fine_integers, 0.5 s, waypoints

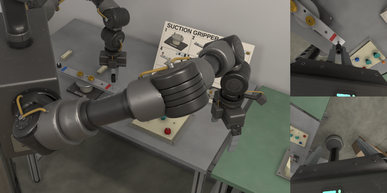R 573 -268 418, 0 0 -100, 0 -100 0, 110. L 384 380 147, 0 0 -100, 95 -30 0, 18. Base. Camera 104 -1017 1311, 22 71 -67, 96 -26 3
57348,-26763,41809,31415,-13,-13,11000,38383,37962,14721,-25343,-18498,23,1751,0,0,0

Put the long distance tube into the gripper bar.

57337,-26755,41811,31417,-12,3,11000,38375,37978,10771,-25353,-18494,18,0,9,4,2
